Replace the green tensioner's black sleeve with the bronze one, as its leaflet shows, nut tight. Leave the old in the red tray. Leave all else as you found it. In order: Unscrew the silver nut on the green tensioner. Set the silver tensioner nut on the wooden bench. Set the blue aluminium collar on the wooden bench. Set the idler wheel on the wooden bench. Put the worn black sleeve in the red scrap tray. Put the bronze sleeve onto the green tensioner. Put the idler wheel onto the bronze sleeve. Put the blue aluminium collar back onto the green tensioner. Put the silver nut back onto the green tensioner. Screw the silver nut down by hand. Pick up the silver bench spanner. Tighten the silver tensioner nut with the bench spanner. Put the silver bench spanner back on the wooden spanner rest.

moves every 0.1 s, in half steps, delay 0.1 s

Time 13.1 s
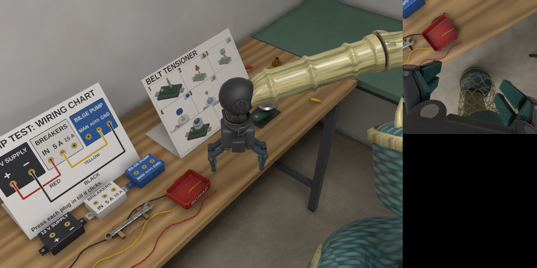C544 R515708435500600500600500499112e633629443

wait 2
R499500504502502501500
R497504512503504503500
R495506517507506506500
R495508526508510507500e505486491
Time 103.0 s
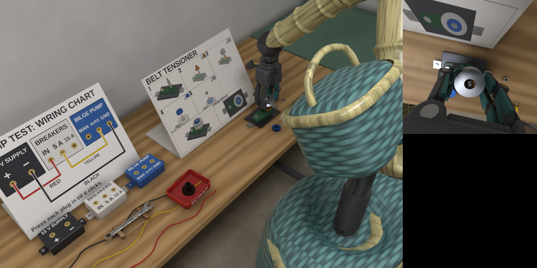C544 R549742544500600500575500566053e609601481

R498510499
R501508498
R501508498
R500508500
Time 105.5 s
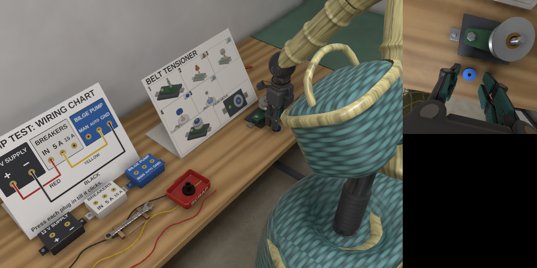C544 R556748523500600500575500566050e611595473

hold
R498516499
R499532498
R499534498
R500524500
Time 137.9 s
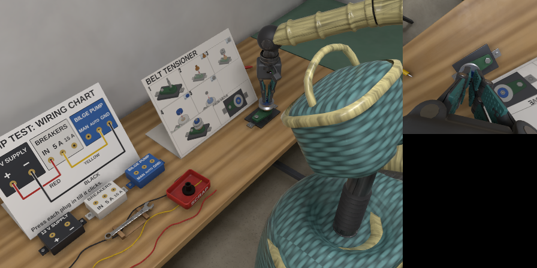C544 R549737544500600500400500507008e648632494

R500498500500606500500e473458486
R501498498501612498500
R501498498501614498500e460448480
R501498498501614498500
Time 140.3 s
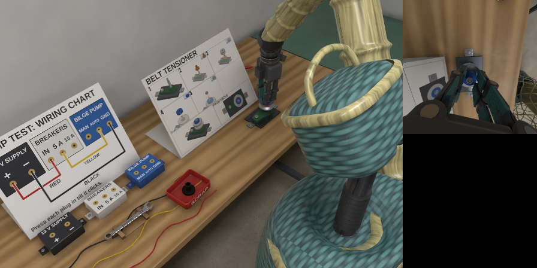C544 R549736544500600500546500411024e574591466

R502500499500394500500e589508530
R502500501500380500500
R500498500500380500500
R498498499500380500500e598528535
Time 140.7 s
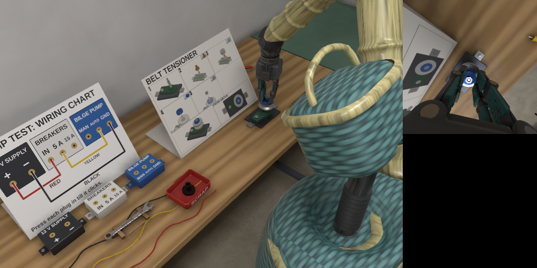C544 R549736545500600500595500469024e590592471

R499500498500380500500
R502500501499380502500
R500500500499380502500e596546537
R498500499500382500500
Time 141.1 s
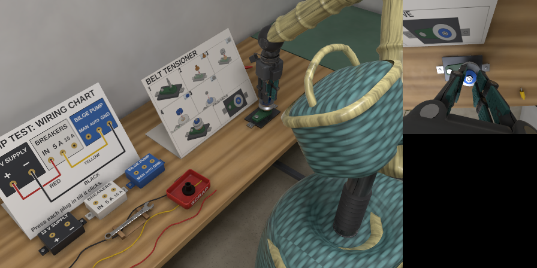C544 R549736544500600500584500555024e611599478

R498500499500380500500e582556534
R498500499500380500500
R500500500499382502500e573560530
R499500498499386502500
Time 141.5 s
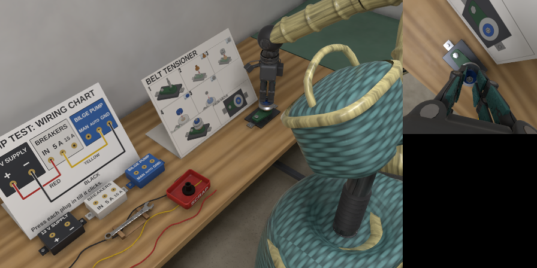C544 R549736545500600500510500600024e629610485

R499500498500384500500e557558525
R499498498500384500500
R498498499500388500500
R498500499500390500500e538550520
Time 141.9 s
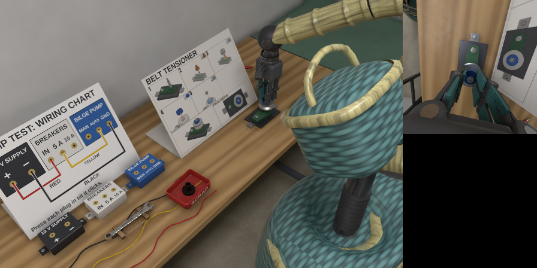C544 R549736544500600500431500573024e641622491

R498500499500392500500
R500502500499408502500
R499502498499430502476
R499500498500458500500
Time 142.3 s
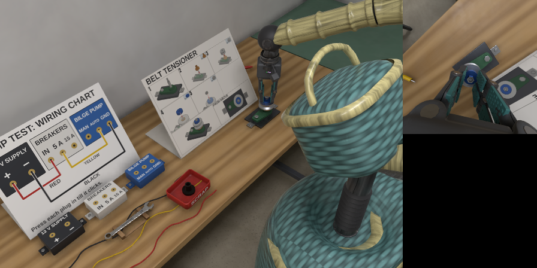C544 R549737545500600500400500508024e648632494

R499498498500482500500e506510502
hold
hold
hold
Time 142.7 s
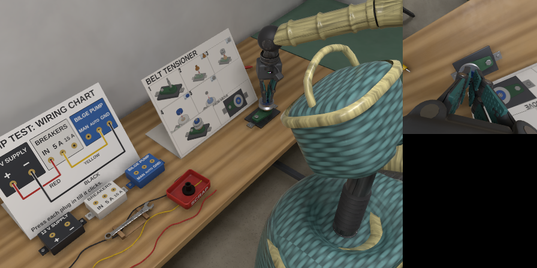C544 R549737544500600500400500495008e649634495

R500498500501546498500
R500498500501592498500e478466489
R500498500501610498500
R500498500500610500500
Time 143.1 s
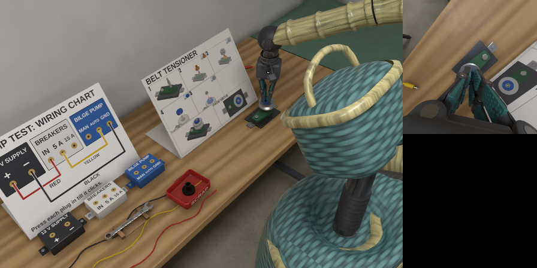C544 R549737544500600500407500537008e647631494

R501498498501610498500e461448482
R501500498501614498500
R501500498501616498500e450444479
R501500498499616498500
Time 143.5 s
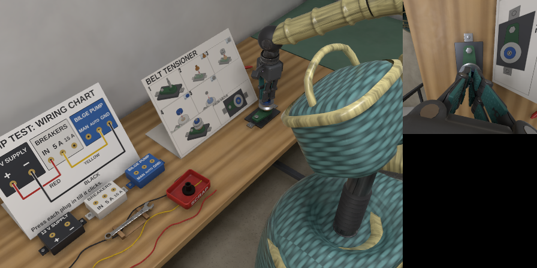C544 R549737544499600500465500594008e639621490

R501500498499616498500
R501500498499618498500e429442471
R501500498501620498500
R502500499499620498500e416446467
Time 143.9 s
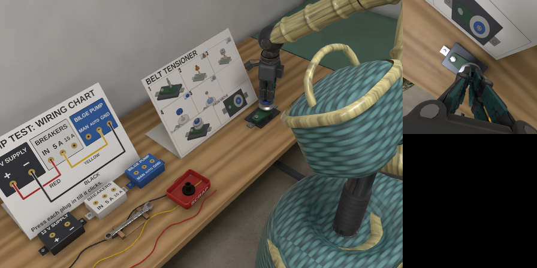C544 R549737544499600500549501587008e627609485

R502500499499622498500e410450467
R501500498499620496500
R501500498499620496500e398460464
R501500498499620496500
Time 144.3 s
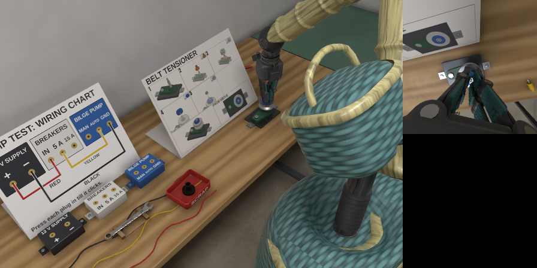C544 R549737544499600500599501517008e609598478

R501500498499622498500
R501500498499622498500e398478466
R501500498499612498500
R501500498501592496500
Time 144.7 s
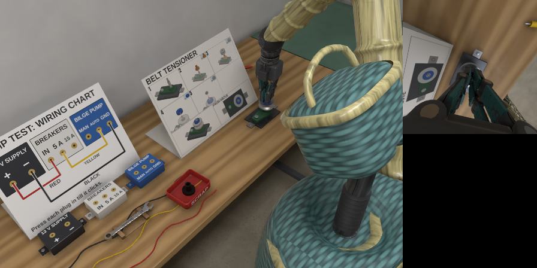C544 R549737544499600500575501433008e588592470

R500500500501564496516
hold
hold
R501498498
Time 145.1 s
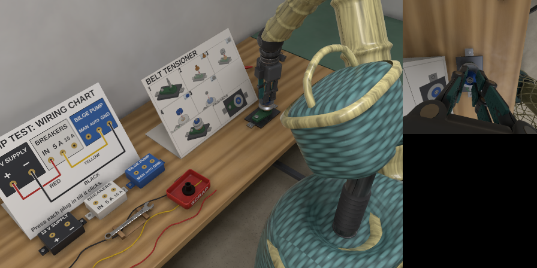C544 R549737545500600500545500411025e576591466

R499496498500476500500e527498508
R499496498500430500500
R502498501500394500500
R502500501500382500500e601518534
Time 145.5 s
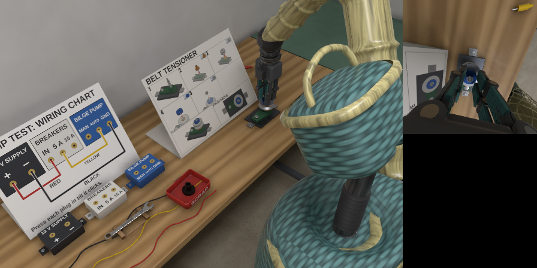C544 R549736544500600500572500431024e581591468

R500498500500380500500
R501498498499380502500
R500498500499380502500
R500500500500380500500e594542536
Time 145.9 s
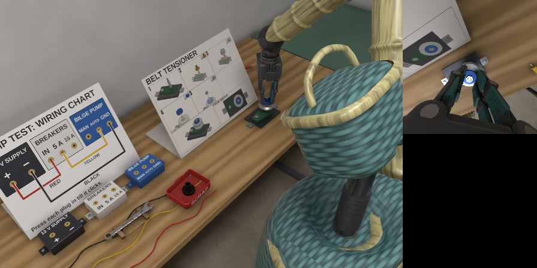C544 R549736544500600500599500513024e602596475

R498502499500380500500
R498500499500380500500
R498500499500382500500e580554534
R499500498500382500500
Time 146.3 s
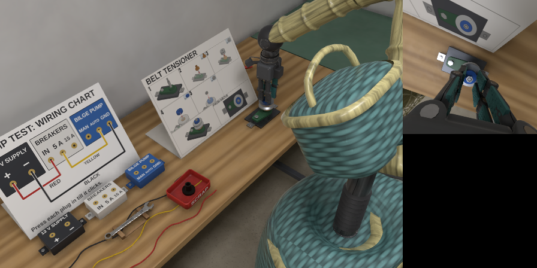C544 R549736545500600500552500585024e621605482

R501500498499380502500
R500500500499384502500e563560527
R498500499500384500500
R498500499500386500500e546556522
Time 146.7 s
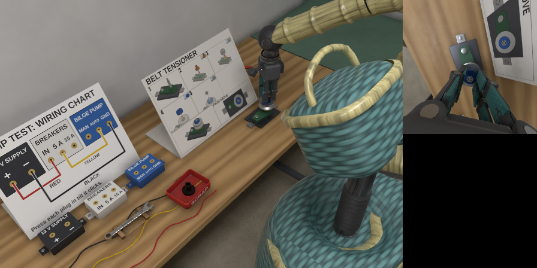C544 R549736545500600500468500595024e637617489

R499498498500386500500
R501500498500388500500e539550518
R498500499500394500500
R498502499500408500500
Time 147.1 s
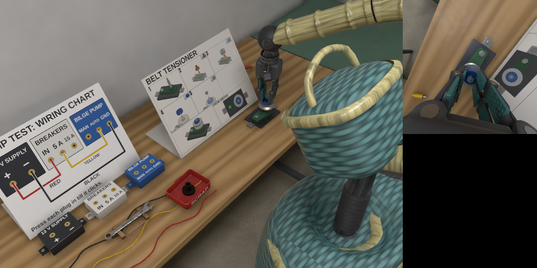C544 R549736544500600500408500539024e645629493

R498502499500428500476e518530509
R499500498499458502500
R501500498499484502500
R500500500500496500500
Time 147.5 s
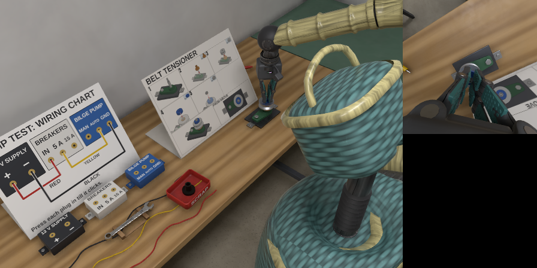C544 R549737544500600500400500496009e649635495

R500500500501508498500
R500500500500546500500
R500500500500586500500e480468490
R500500500501606498500
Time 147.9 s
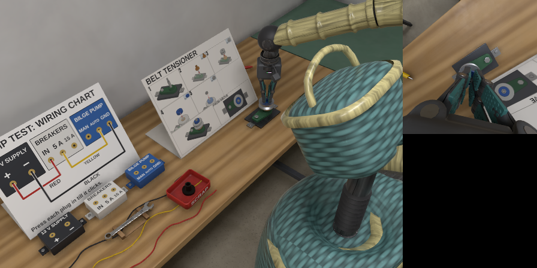C544 R549737544499600500401499517008e649634494

R500500500501612498500e467454486
R500500500501614498500
R501500498501614498500e458448481
R501500498501614498500
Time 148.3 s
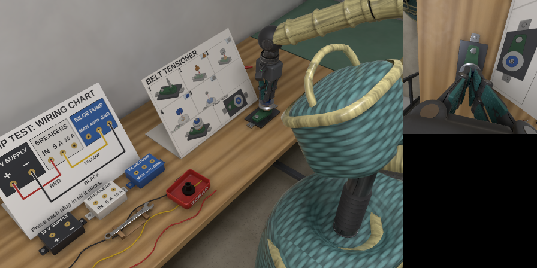C544 R549737544499600500446500584008e642624491

R501500498499614498500
R501500498499614498500e438444476
R501500498499618498500
R501500498501620498500e424444469
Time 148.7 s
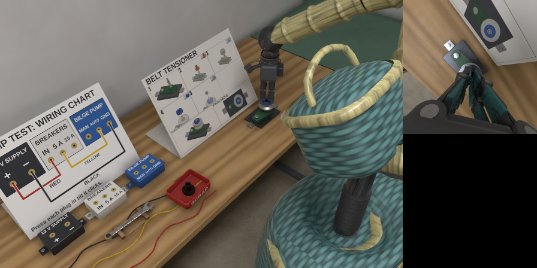C544 R549737544499600500528500596008e631613486

R501500498499622498500
R501500498499620498500
R501500498499620498500e404452465
R501500498499620496500e403458467
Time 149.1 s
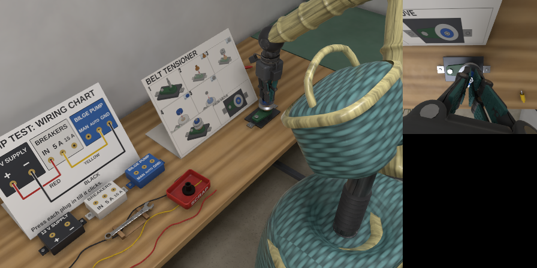C544 R549737544499600500592501538008e615601480

R501500498499622496500
R501502498499622498500
R501502498499620498500e398478466
R501502498499610498500
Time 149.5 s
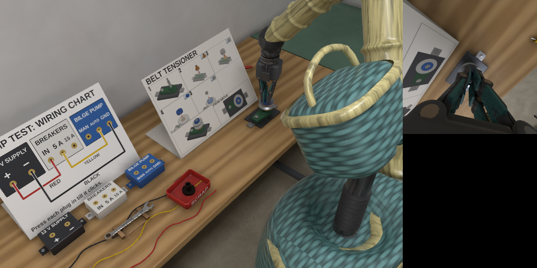C544 R549737544499600500587501451008e595593473

R500502500499592496500e418492474
R500502500501566496500
R500500500501532498500
hold
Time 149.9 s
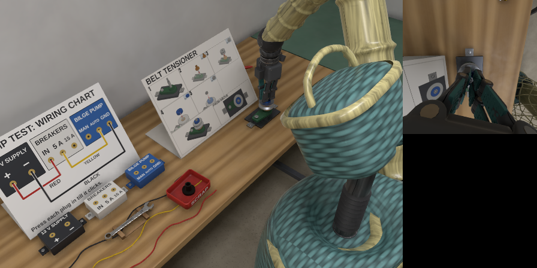C544 R549737544500600500544500410008e579591467

hold
R501502498500498500516
R501502498500496500500
R500498500
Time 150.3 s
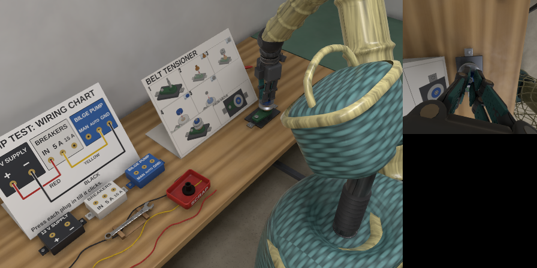C544 R549737544500600500544500410017e578591467

R500496500500490500500
R498496499500450500500
R501498498500406500500
R502500501500384500500e596514535
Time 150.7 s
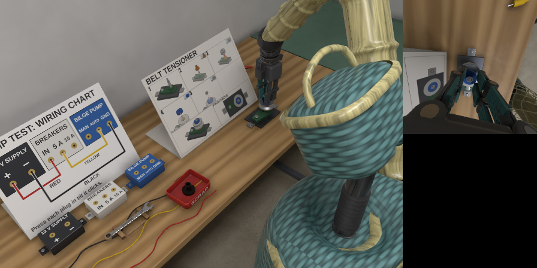C544 R549736544500600500566500424024e581591468

R500500500500380500500
R498500499500380500500
R499498498500380500500e598534535
R500498500499380502500
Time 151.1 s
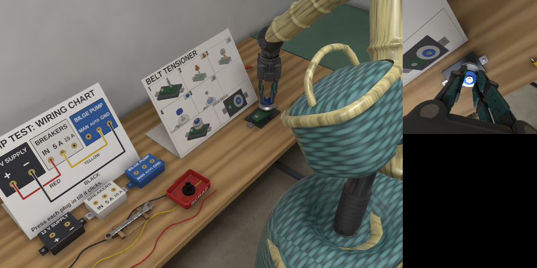C544 R549737544500600500600500504024e601595475

R502500501499380502500
R500500500500380500500e586552534
R496500499500380500500
R498500499500382500500
